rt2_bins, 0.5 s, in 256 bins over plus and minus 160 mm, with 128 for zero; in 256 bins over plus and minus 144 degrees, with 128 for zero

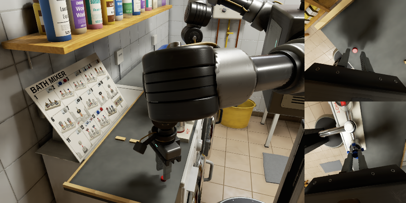R 406 -64 1012, 0 0 -100, 100 -1 0, 17. L 403 336 899, 0 0 -100, 70 -71 0, 32. Base. Camera 274 831 1407, 27 -84 -47, -95 -31 -1

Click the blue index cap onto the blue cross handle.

0 128 128 125 128 128 128 236 128 128 128 128 128 128 180 128 128 128
